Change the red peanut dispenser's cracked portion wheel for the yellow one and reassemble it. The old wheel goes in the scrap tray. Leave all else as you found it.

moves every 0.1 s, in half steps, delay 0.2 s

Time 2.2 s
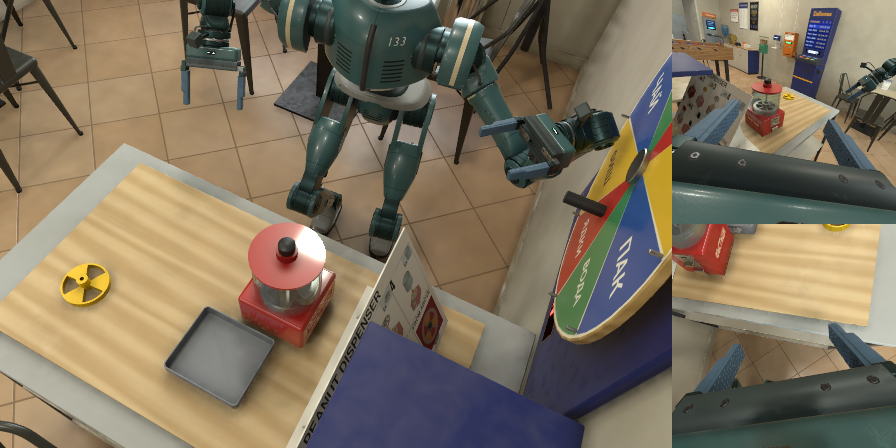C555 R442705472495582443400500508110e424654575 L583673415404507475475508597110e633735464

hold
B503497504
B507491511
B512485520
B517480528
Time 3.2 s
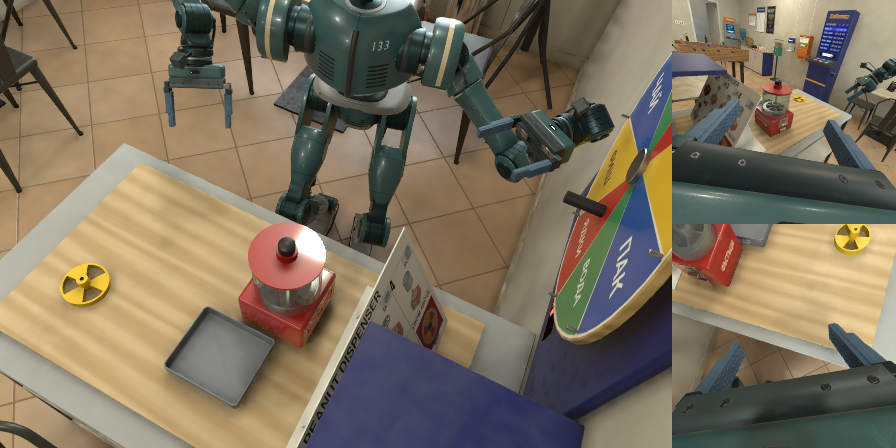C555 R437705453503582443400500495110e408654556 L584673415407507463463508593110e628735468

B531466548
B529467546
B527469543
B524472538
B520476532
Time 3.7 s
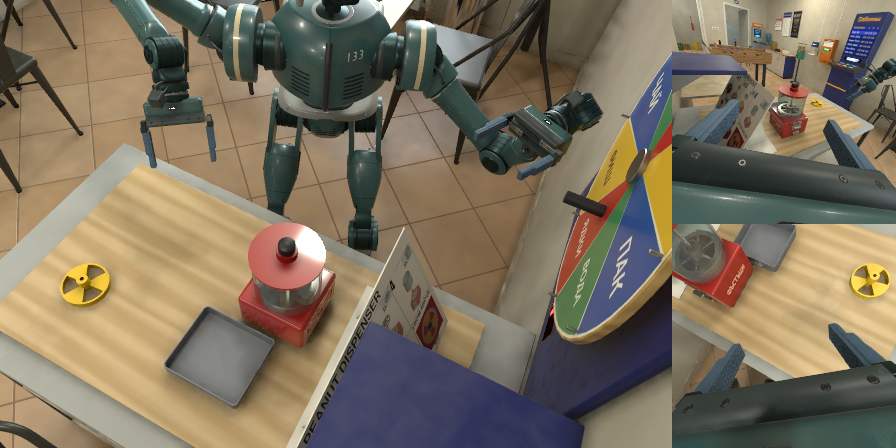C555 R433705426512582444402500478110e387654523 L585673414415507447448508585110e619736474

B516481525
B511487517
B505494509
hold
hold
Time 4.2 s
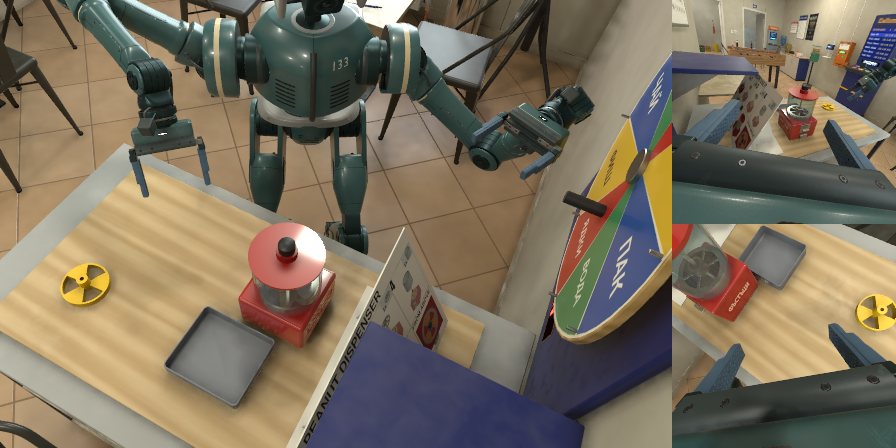C555 R433705411518582446405500469110e376654500 L585673413421507439440508579110e612735477

hold
hold
hold
hold
R500496500 L500496500
R500488500e500488500 L500488500e500488500
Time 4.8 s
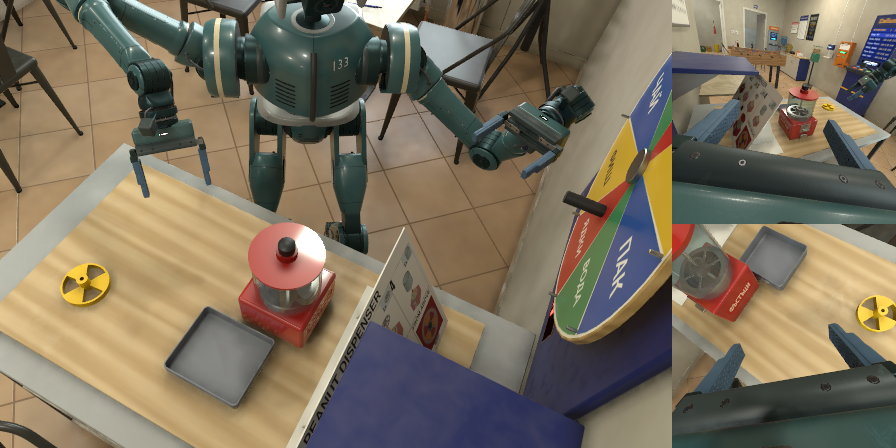C555 R433705411518582445405500469110e376654500 L585673414421507439440508579110e612735477

R500474500e500474500 L500476500e500474500
R500462500e500462500 L500464500e500462500
R500454500e500458500 L500454500e503454499
R500448500e501456503 L500446500e503448497
R500452500e502456501 L500450500e503452499
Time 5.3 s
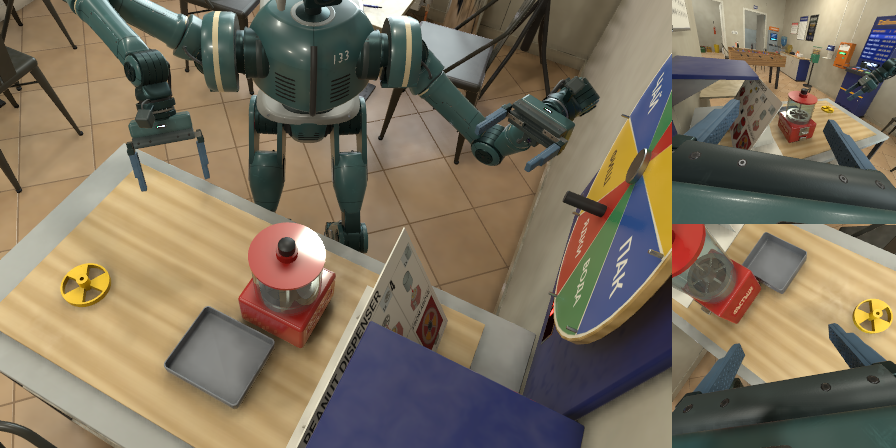C555 R433698411518582445405500469110e376649500 L585667414421507439440508579110e612731477

R500456500e500458500 L500456500e500458500
R500458500e500458500 L500460500e500460500
R500460500e500460500 L500462500e499462502
R500460500e500460500 L500460500e500460500
R500462500e500460500 L500460500e500460500
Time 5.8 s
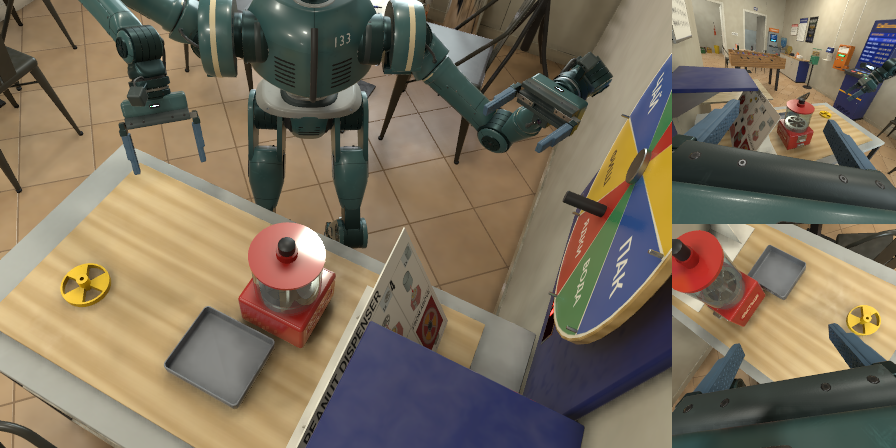C555 R433686411518582446405500469110e376638500 L585655414421507439440508579110e613718477

R500460500e500460500 L500460500e500460500
R500460500e500460500 L500460500e500460500
R500460500e500460500 L500460500e500460500
R500462500e500460500 L500462500e500462500
R500462500e500460500 L500462500e500462500
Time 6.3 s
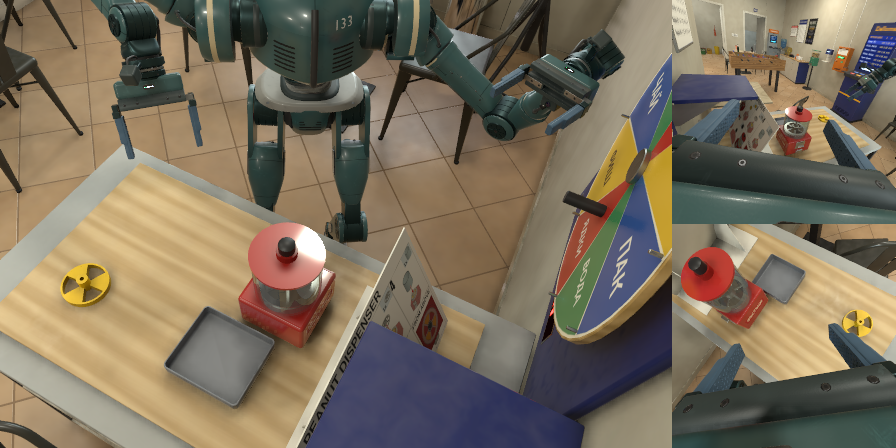C555 R433675411518582445405500469110e376627500 L585644414421507439440508579110e613708477

R500462500e500460500 L500462500e500462500
R500460500e500460500 L500460500e500460500
R500466500e499460497 L500466500e497464501
R500476500e497466497 L500476500e494474504
R500490500 L500490500
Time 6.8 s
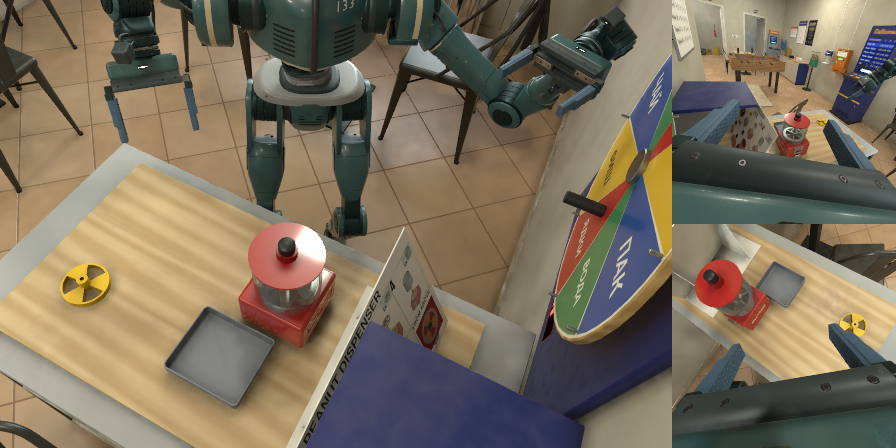C555 R433665411518582445405500469110e376617500 L585634414421507439440508579110e613697477

L500498500
hold
hold
hold
R517506487503504499460
R538514473506510494460
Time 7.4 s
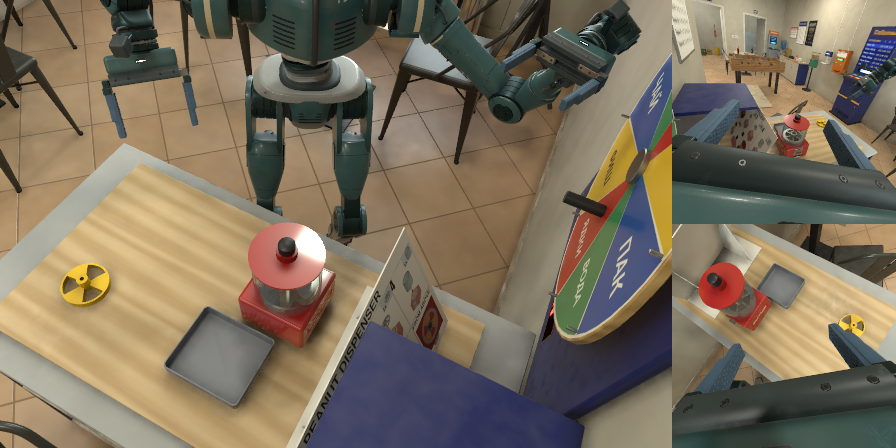C555 R433663411518582445405500469110e376613499 L585632414421507439440508579110e612694477

R560522458516524484460
R570524453523538476460e558464412
R572526454528548471465e549490400
R567524456531554470500e542510402
R561522461532558473500e540518408
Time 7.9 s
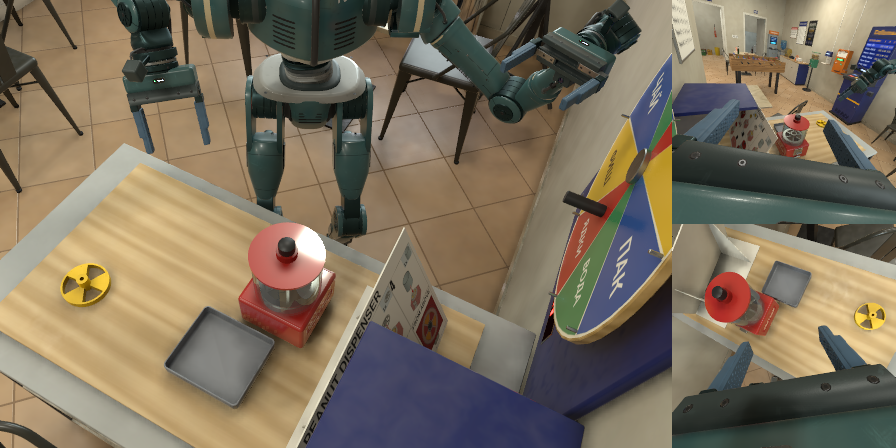C555 R444667404518586451402512485081e386604486 L585632414421507439440508579110e612694478

R559520462533560477500e541524412
R556520464531562481500e546528416
R555520465528562484500e548532423
R548516469525552489500e535544431
R538514474520542492500e519562435
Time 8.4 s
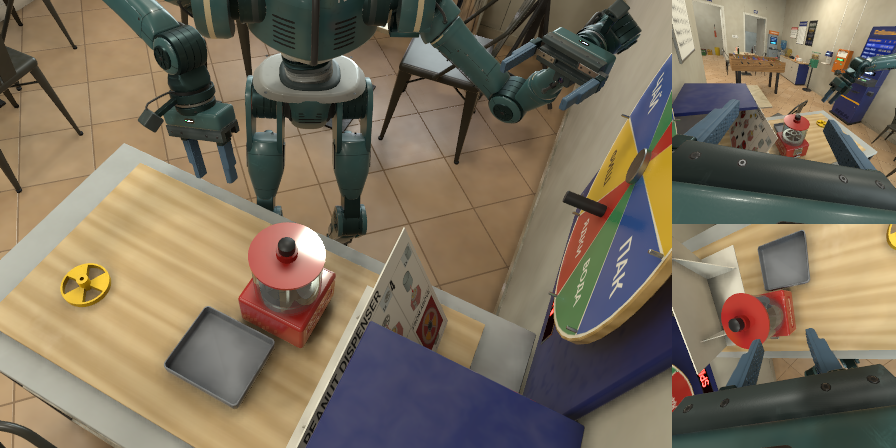C555 R460673393516594469414529542055e398608462 L585632414421507439440508579110e612694478

R530512478516538495500e509588434
R525512481514534496500e506608435
R514508488508522496500e503580457
Re499534485
hold
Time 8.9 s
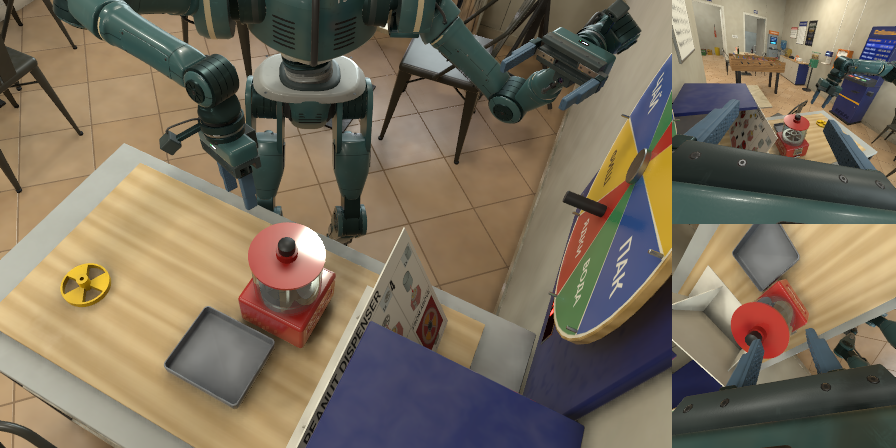C555 R471677387513597480440523577055e404627444 L585632414421507439440508579110e612694477

hold
R500500500500500500500
hold
hold
R496498499
R490496499
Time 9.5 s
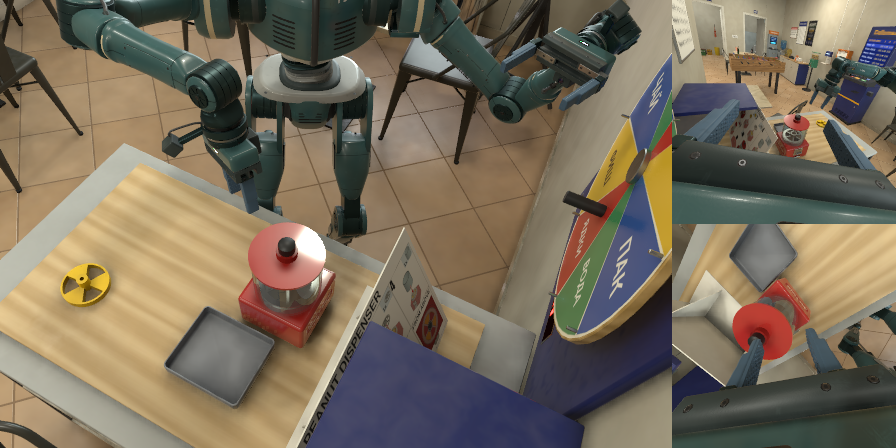C555 R471677386513597481443523579055e404631442 L585632414421507439440508579110e612694477

R478492497499502502500
R468488496497502501500e482486517
R457482497496502501500e476480524
R448478498496504499500e469480530
R437476499496506499500e464480534
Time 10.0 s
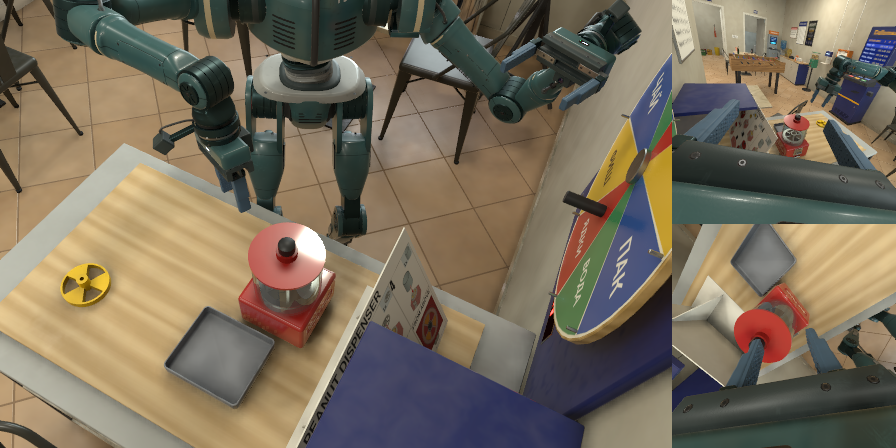C555 R467675386512597480444523579055e402630444 L585632414421507439440508579110e612694477

R429474500497506497500e460482540
R421472504497506495500e455482548
R417472509496506492500e452484556
R413470514494506492500e449488561
R410472519495506488500e447494567
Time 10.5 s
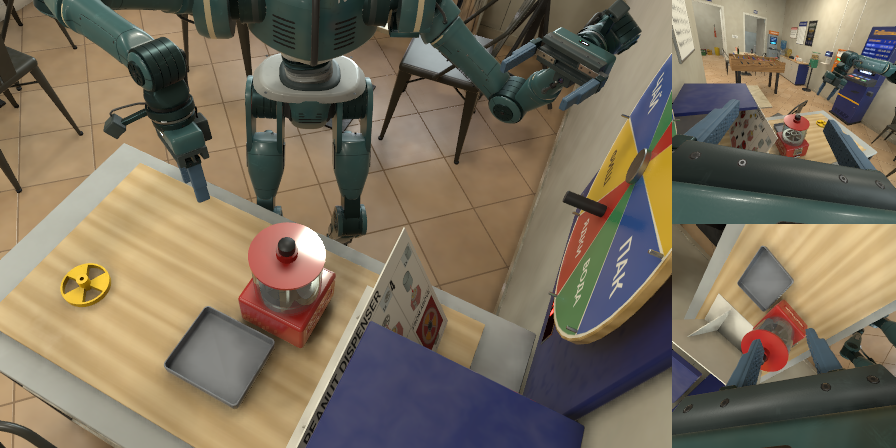C555 R450669386514596476448527581055e392625454 L585632414421507439440508579110e612694478

R410476523496506486500e447502571
R413482529495506484500e449510574
R417486534495506484500e451516574
R421490535494508485500e456520572
R424496539497510491500e464524566
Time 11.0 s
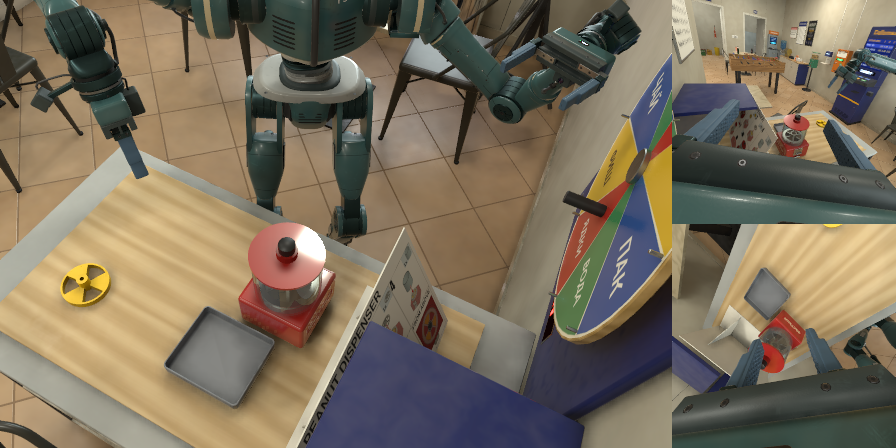C555 R427662391523593470457537582055e378625472 L585632414421507439440508579110e612694477

R428502540500512494500e468530559
R434506542501512496500e472534554
R443512540501512496500e476536549
R454518540503510497500e479538544
R463524536503508497500e482544536
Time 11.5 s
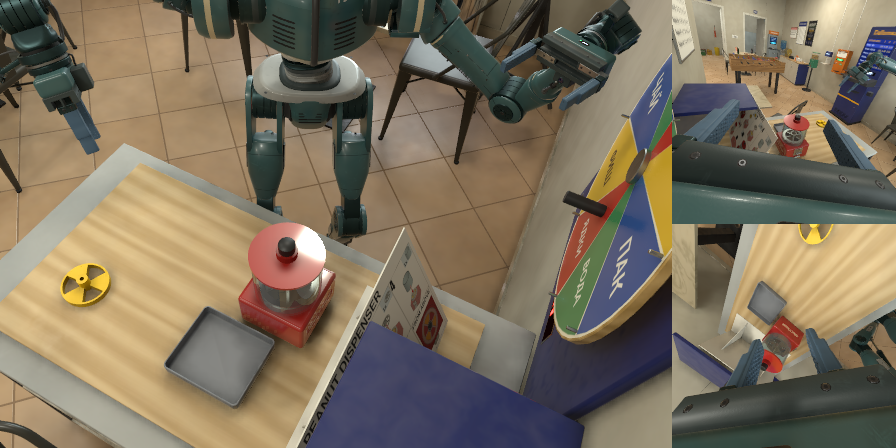C555 R407662401529589465468543584055e368632489 L585632414421507439440508579110e612694477

R472526533503506497500e484550529
R484528530503504497500e488552517
R494530525505502497500e491546514
R504530520505500497500e494544504
R514528515505496497500
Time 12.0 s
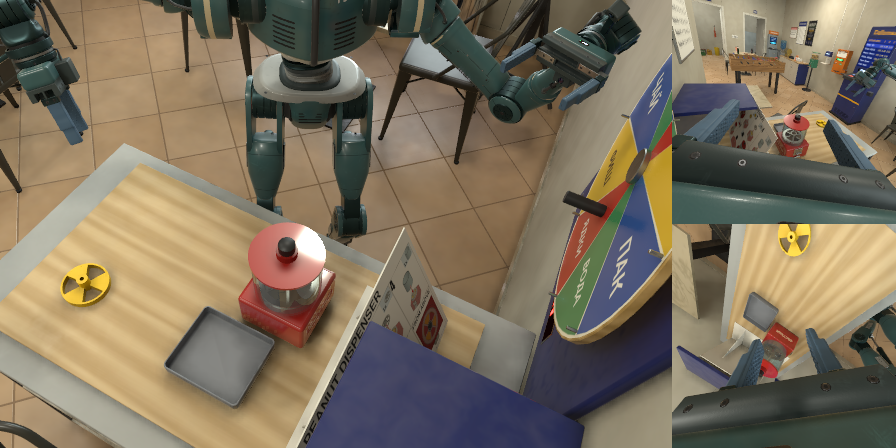C555 R398668410530589465476543587055e363645498 L585632414421507439440508579110e612694477

R524526510503494497500e499548489
R532522506503492499500e501550477 Le499500502
R537518504502490501500e503544472
R544512500499486502500e507540465
R549510499499486504500e508532463
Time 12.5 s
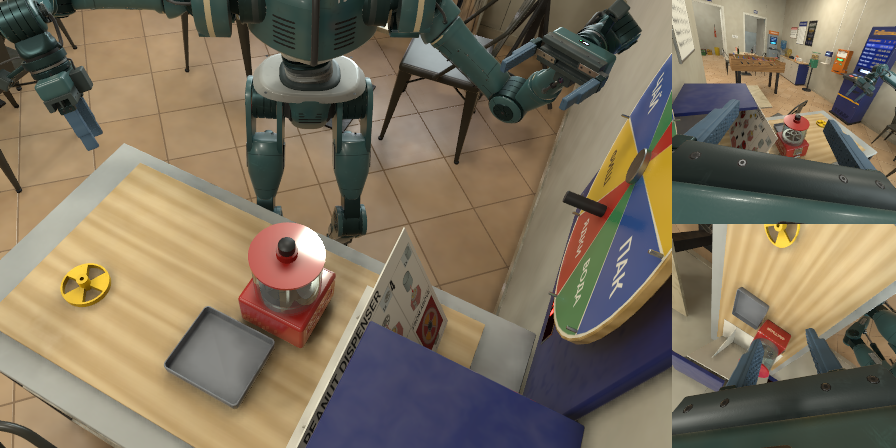C555 R402675414533589469474541588055e362657496 L585632414421507439440508579110e612694478

R547506496498486506500e511524459
R547500496498486508500e512520458
R546498496498486508500e514512456
R544496495498486508500e513508460
R542492495495486509500e512500462
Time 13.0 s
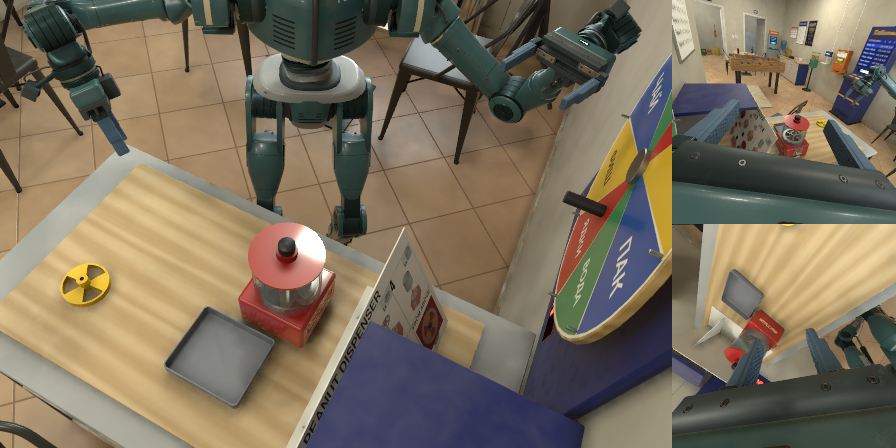C555 R414677414533590472462540583055e365665486 L585632414421507439440508579110e612694478

R539492498495488509500e514500463
R537490497495488509500e513498466
R532490498495490509500e515494467
R528490499494490511500e511490474
R523490499495492509500e509488478
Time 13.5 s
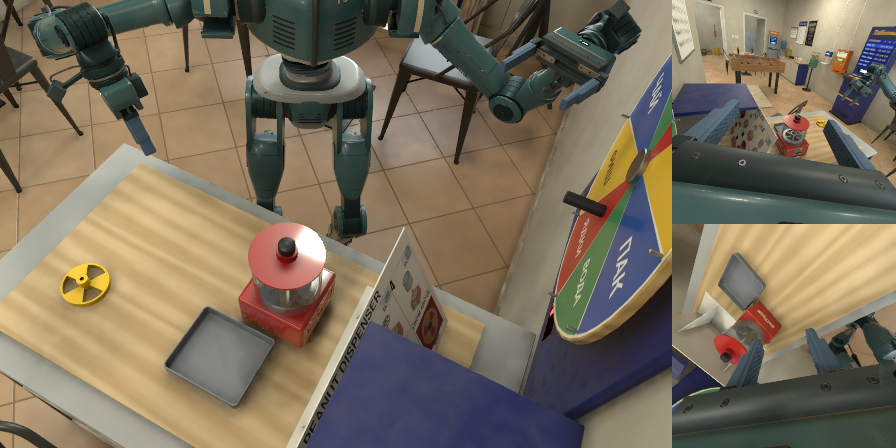C555 R424675413528592472449539576055e368666476 L585632414421507439440508579110e612694478

R519490500498494508500e509490480
R515492499498496506500
R513496498496496505500
R509496499497496503500
hold
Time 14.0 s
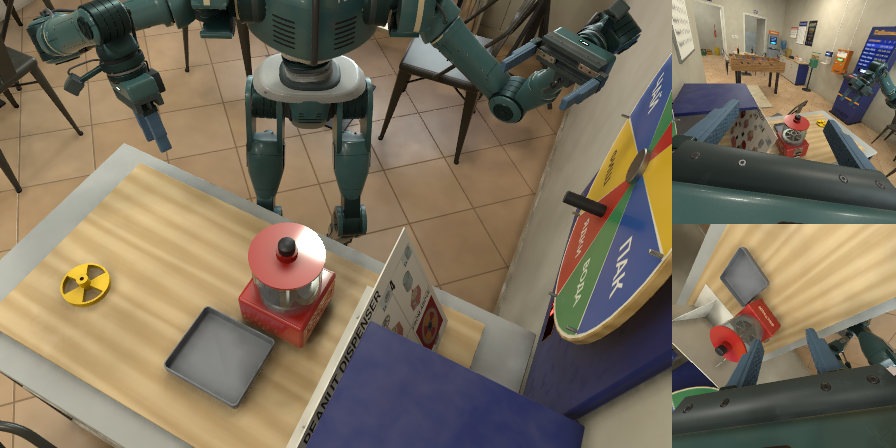C555 R430672412523593470441537572055e371664470 L585632414421507439440508579110e612694478

hold
hold
R521506488502502501500
R542510474504506501500
R564514460508512501500e542496436
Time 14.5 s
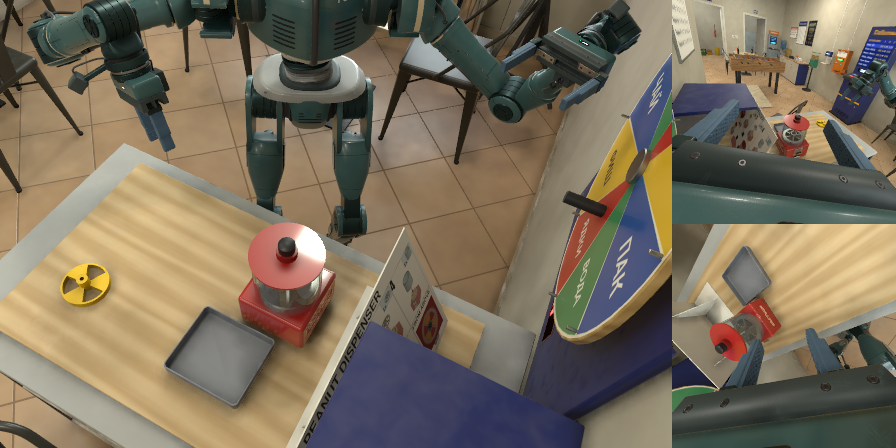C555 R431672412522593470439537570055e372664468 L585632414421507439440508579110e612694478

R575516451511520499500e553482429
R577516449515526499500e561472427
R575514451517530499500e567474431
R572514454516532501500e566470439
R569514457516532501500e569472444
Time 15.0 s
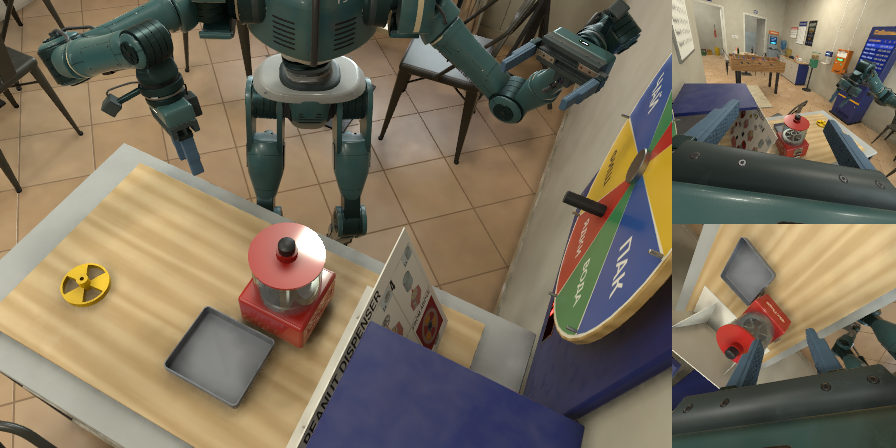C555 R447676402518595475449531581055e384661452 L585632414421507439440508579110e612694478

R567512456516532503500e573472450 Le498498499
R567514456516532503500e578470454
R567514456513532504500e580470461
R567512456513532504500e590480462
R567512456513532506500
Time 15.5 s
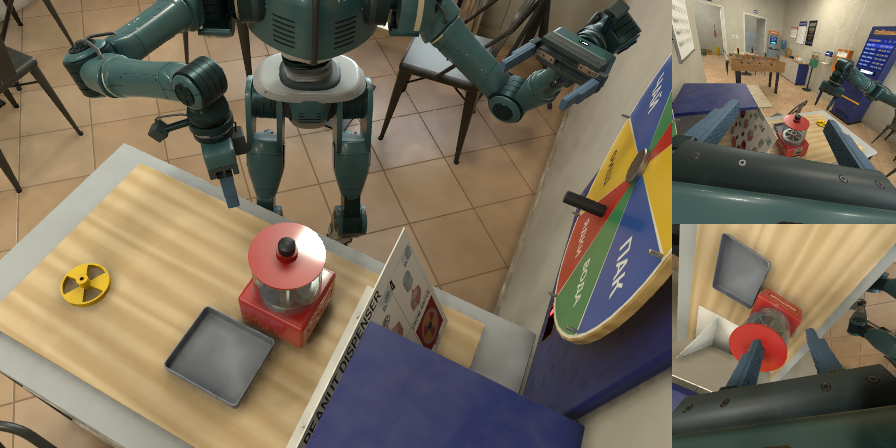C555 R465679390511598487475516596055e403654437 L585632414421507439440508579110e612694478

R569514457513532506500
R564518460511532506500
R559520462510528508500
R543520472506520506500
R529520482503514503500
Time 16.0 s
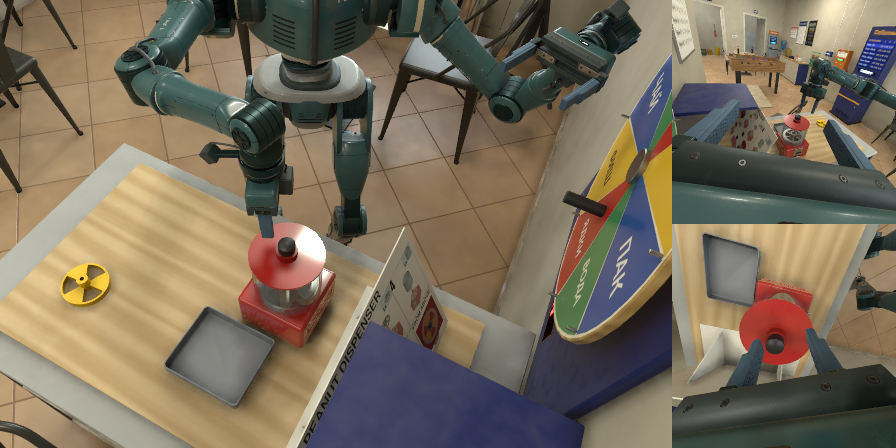C555 R483683378503600497504503600055e429649429 L585632414421507439440508579110e612694478

R511514491
R503508497500502500500
hold
hold
R499518497
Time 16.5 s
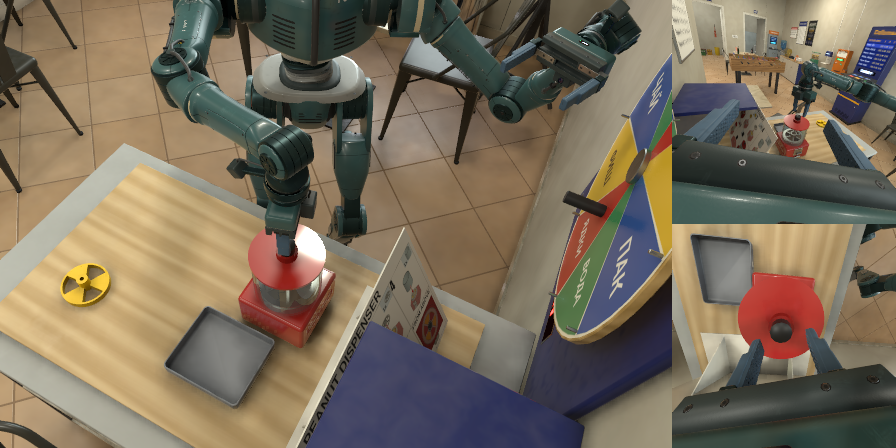C555 R490687374500600501515499599055e442649429 L585632414421507439440508579110e612694477

R496538494
R497542495
R499532497
R500516500
hold
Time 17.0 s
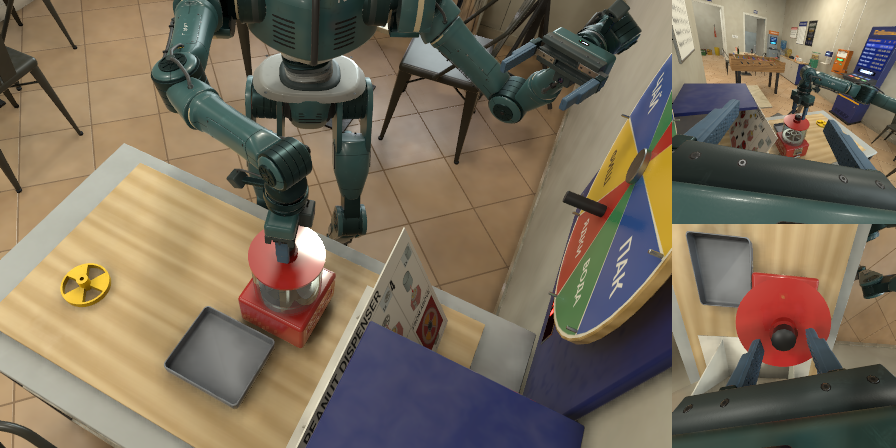C555 R489693373500600501515499599055e441652429 L585632414421507439440508579110e612694477

R500502500
R500500500500500500460
R500500500500500500460
R500500500500500500460
R500500500500500500460
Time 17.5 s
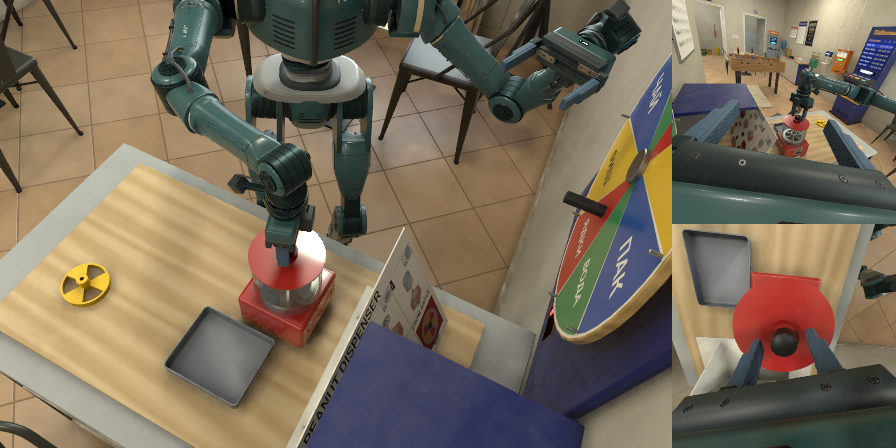C555 R489695373500600501515499599055e441653428 L585632414421507439440508579110e612694477

R500500500500500500462
hold
hold
hold
R500500500500450500500
R500500500500402500500
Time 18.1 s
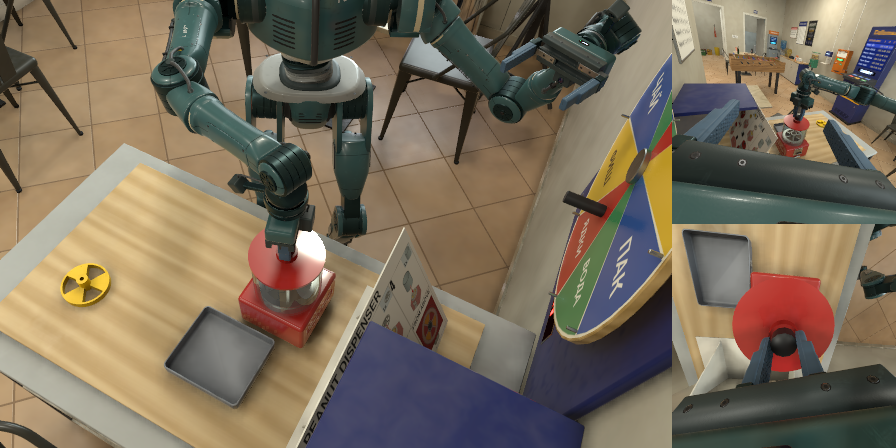C555 R489695373500600501515499599030e441653428 L585632414421507439440508579110e612694477

R500500500500378500500
R501500498501378498500
R501500498501378498500
R501500498500378500500
R501500498500376500500
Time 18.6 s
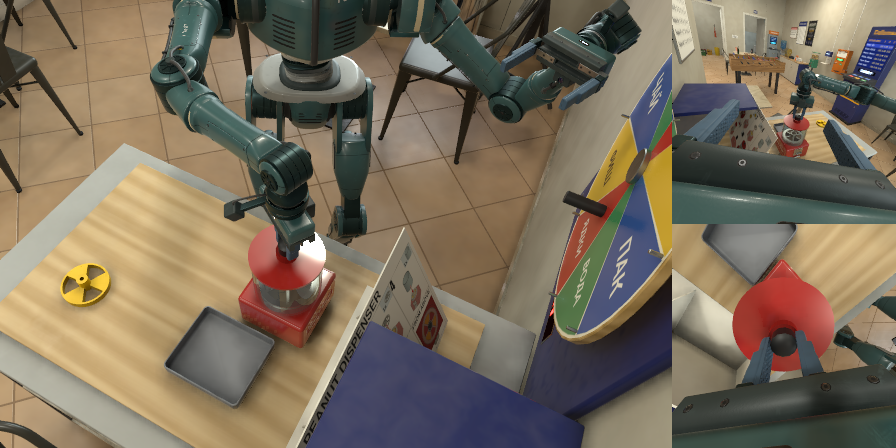C555 R489695373500600500441500580030e440653429 L585632414421507439440508579110e612694477

R501500496500376500500
R501500496501376498500
R503500497501378498500
R503500497501378498500
R503500497501376498500
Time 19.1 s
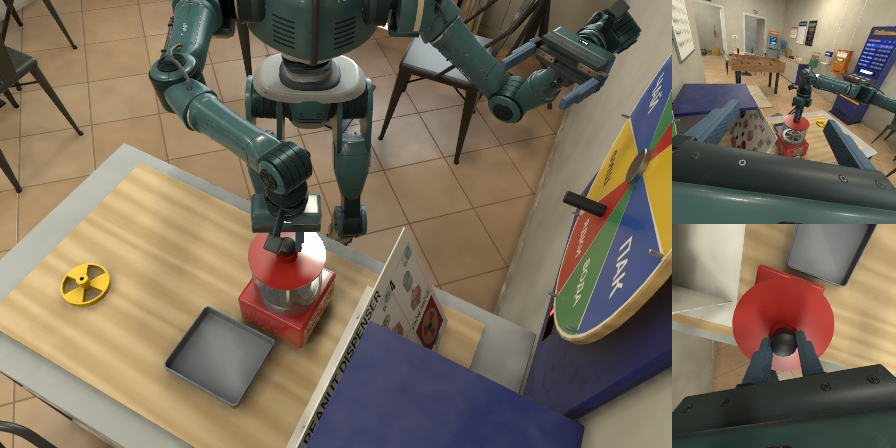C555 R489695374499600500402499482030e440652429 L585632414421507439440508579110e612694478

R503500497501376498500
R505500497501378498500
R505500497501378496500
R504500499503376497500
R504500499503376499500
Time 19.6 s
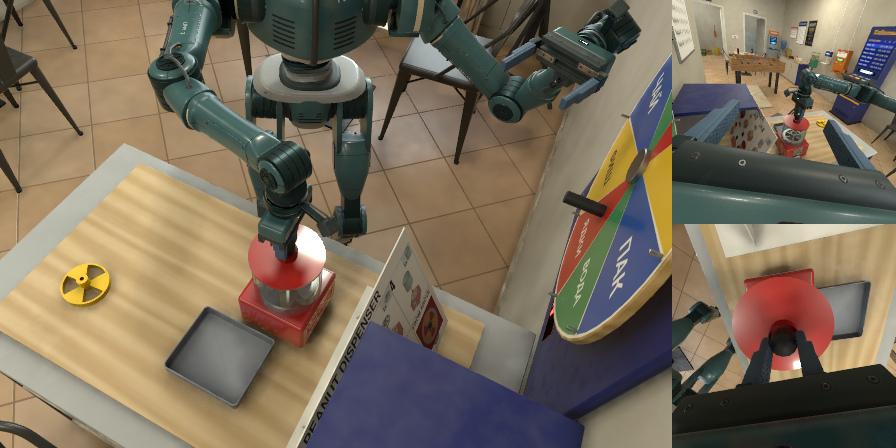C555 R489695373499600499472499404030e440651429 L585632414421507439440508579110e612694477

R504500499503376499500
R504500499503378499500
R504500501502378501500
R504500501502376501500
R504500501502384501500
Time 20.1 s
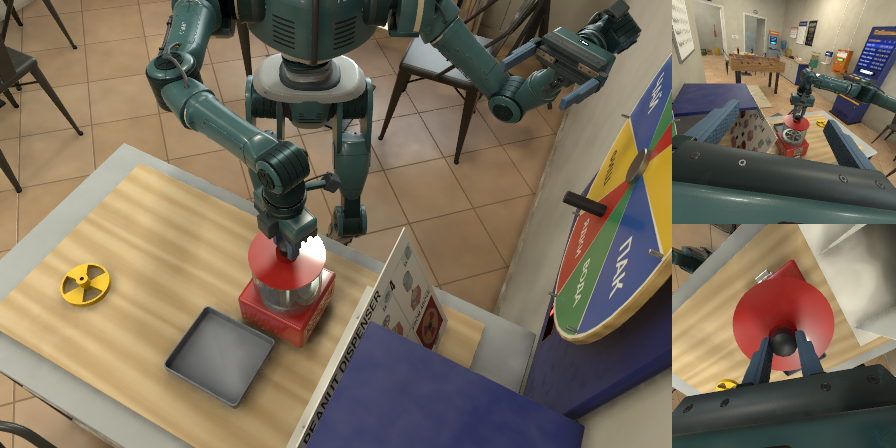C555 R489695373501600499574499433030e439651429 L585632414421507439440508579110e612694477

R504500501502426501500
hold
hold
hold
R502500501500500500511
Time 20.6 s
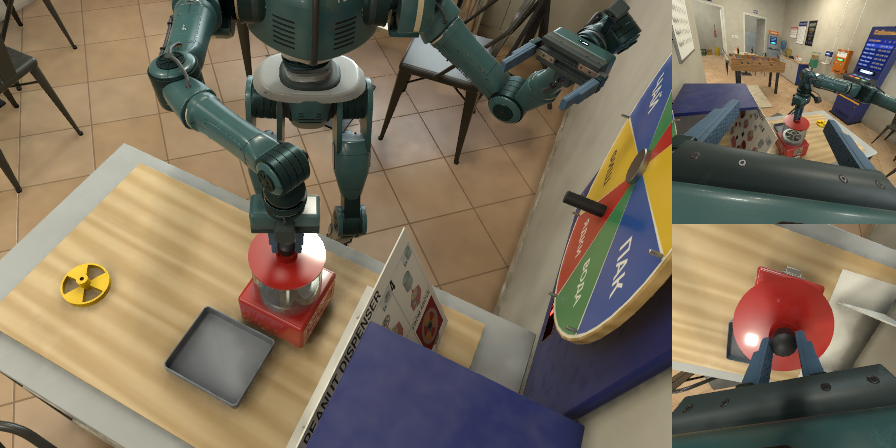C555 R489695373501600500600499504030e440651429 L585632414421507439440508579110e612694477

hold
hold
hold
R500500500499526502500
R500500500499574502500
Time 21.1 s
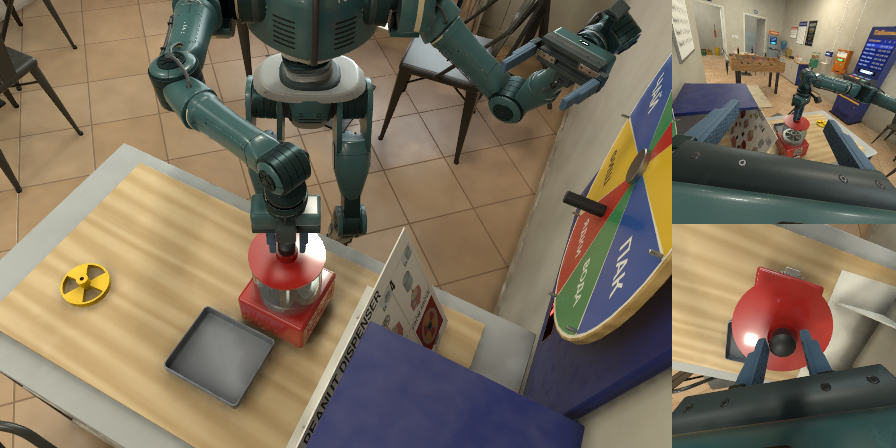C555 R489694373501600500600499504041e440651429 L585632414421507439440508579110e612694478

R500500500500610500500
R500500500500620500500
R500500500500622500500
R500500500500622500500
R500500500500624500500
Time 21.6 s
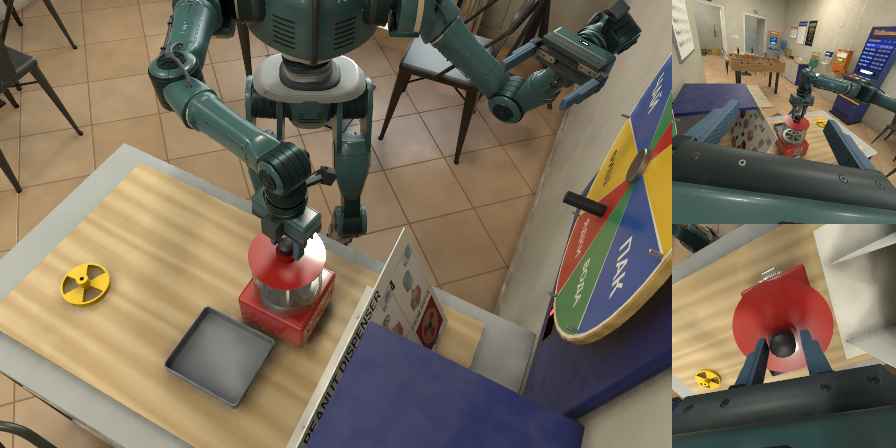C555 R489695373500600500574500432041e440651429 L585632414421507439440508579110e612694477

R500500500499624502500
R500500500499622502500
R500500500500622500500e500508500
R500500500500624500500
R498500499499624502500
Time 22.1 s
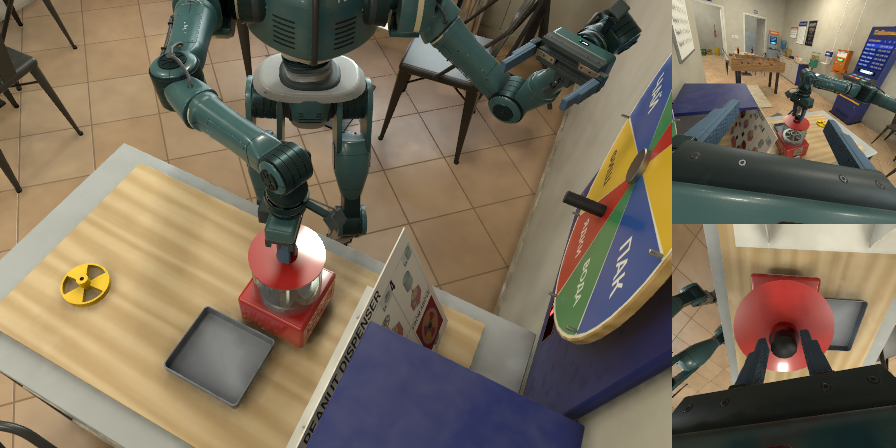C555 R489694373500600500472500404041e440651429 L585632414421507439440508579110e612694477

R500498500499622502500
R500500500497622501500
R500500500498622499500
R500500500500622500500
R500500500500624500500
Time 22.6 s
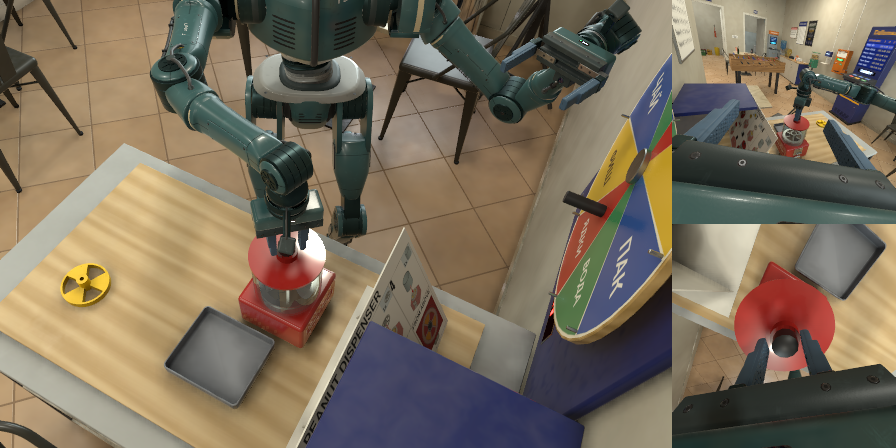C555 R489694373499600499401499483041e441652429 L585632414421507439440508579110e612694477

R502500501499624502500
R500500500499622502500
R500500500500622500500
R500500500500622500500
R500500500500622500500
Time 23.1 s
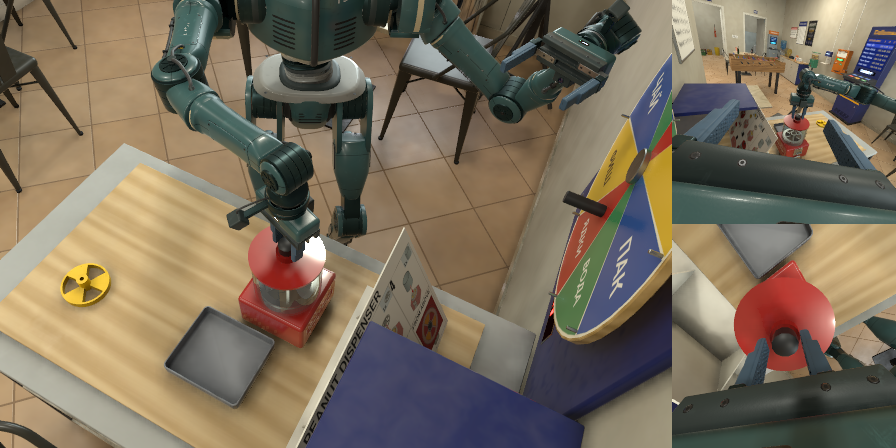C555 R489694373499600500442499581041e441652429 L585632414421507439440508579110e612694477

R499500502500596500460
R499500502500550500460
R500500500500514500462
hold
hold
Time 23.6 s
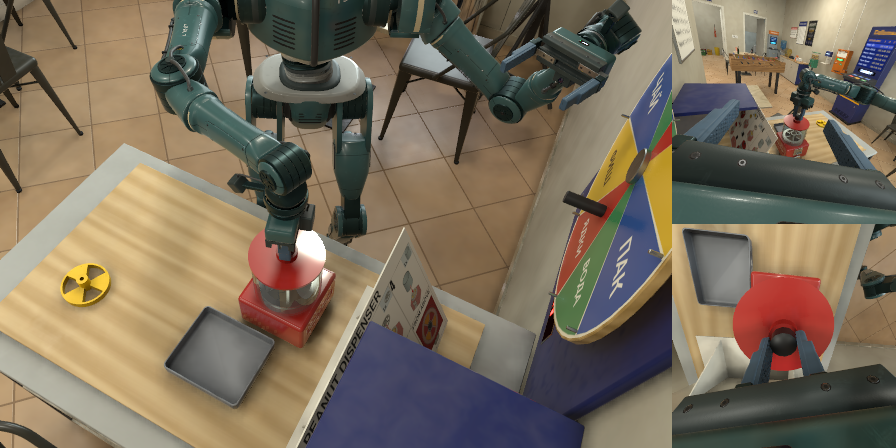C555 R489694373500600500515500599031e440653429 L585632414421507439440508579110e612694477

hold
R500500500500474500500
R500500500500426500500
R500500500500390500500
R500500500500378500500
R501500498500378500500
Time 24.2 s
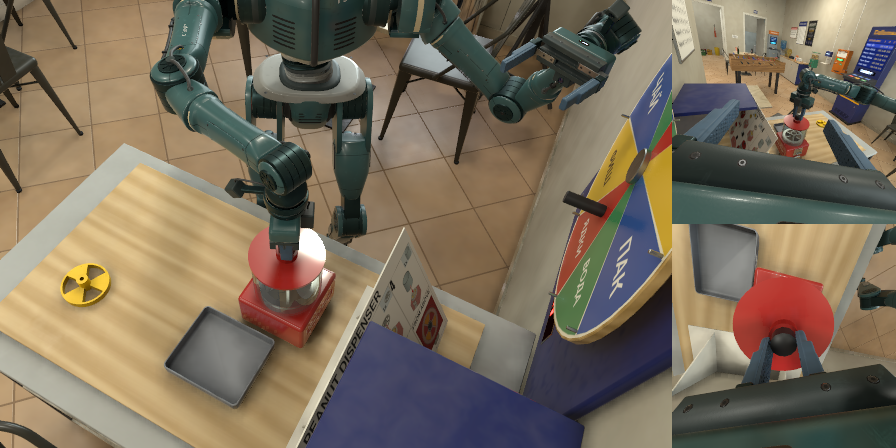C555 R489694373500600500492500600031e440652429 L585632414421507439440508579110e612694477

R501500498500378500500
R501500498500376500500
R501500498500376500500
R501500496502378501500
R501500496502378501500
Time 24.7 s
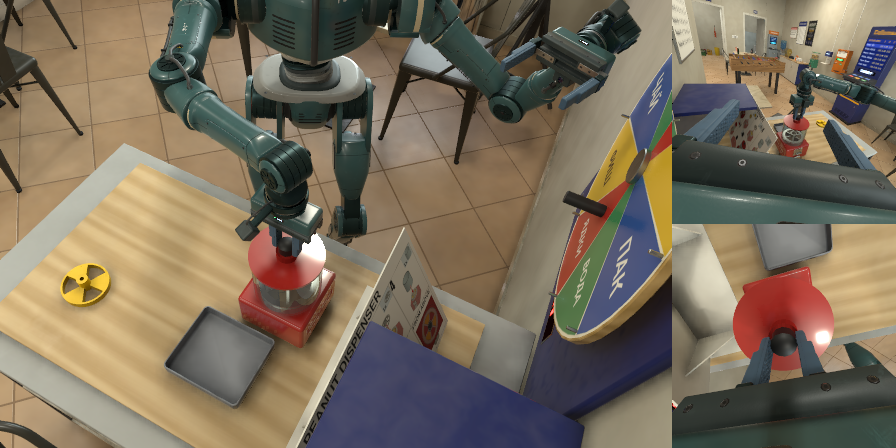C555 R489694374499600500407500537031e440652429 L585632414421507439440508579110e612694477

R503500497501376498500
R503500497501376498500
R503500497501378498500
R505500497501378498500
R505500497501376498500
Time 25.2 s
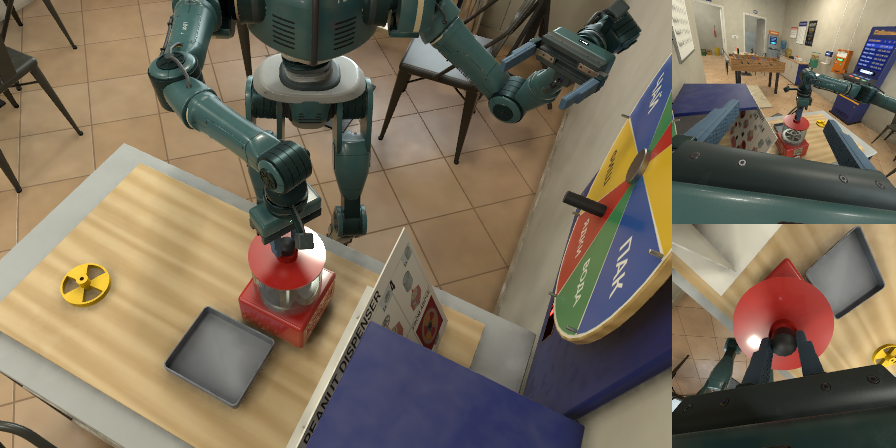C555 R489694374499600500426499433031e440651429 L585632414421507439440508579110e612694477

R505500497501376498500
R504500499503376499500
R504500499503376499500
R504500499503378499500
R504500499503378499500
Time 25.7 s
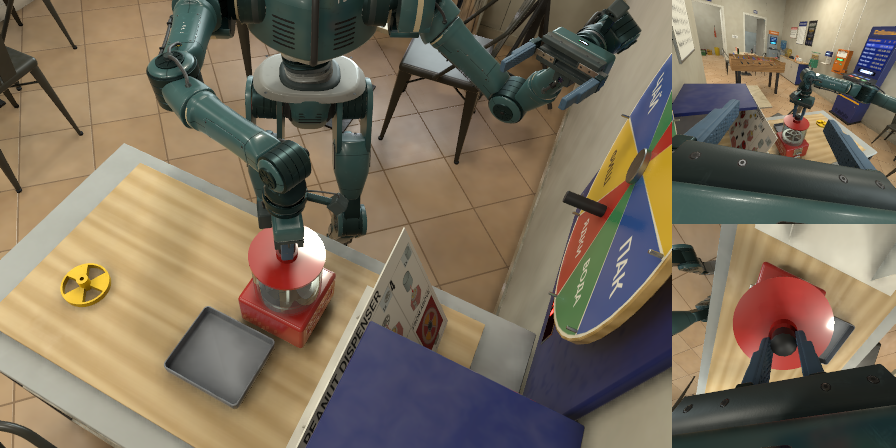C555 R489694373500600499528499404031e439651429 L585632414421507439440508579110e612694477

R504500501503376499500
R504500501503376499500
R504500501502404501500
R504500501502450501500
hold
